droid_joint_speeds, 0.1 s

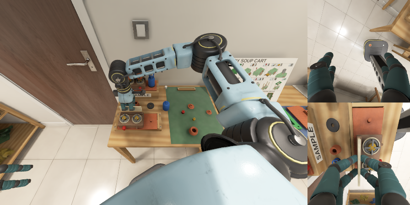R joints 100 28 -106 99 -83 77 97, 458 -71 141, 0 0 -100, -88 47 0, 1, tips 19 -8 131, 19 9 131, -19 9 131, -19 -8 130. L joints 139 99 -116 140 -76 110 -45, 292 332 258, 0 0 -100, 0 -100 0, 112, tips 19 66 131, 19 -66 131, -19 -66 131, -19 66 131. Torso joints 704. Base. Head -28 53. Camera 119 -33 594, 53 -29 -80, -47 -88 0

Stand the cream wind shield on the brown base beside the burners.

[0.00, -0.01, 0.00, 0.00, 0.00, 0.00, 0.00, 1.00, 0.000, 0.000, 0.000, 0.000, 0.000, 0.000, 0.000, 0.000, 0.000, 0.000, 0.000, 0.000, 0.00, 0.01, 0.00, 0.00, -0.01, 0.00, -0.01, 0.00, 0.000, 0.000, 0.000, 0.000, 0.000, 0.000, 0.000, 0.000, 0.000, 0.000, 0.000, 0.000, 0.000, 0.000, 0.000, 0.00, 0.00, 0.00]
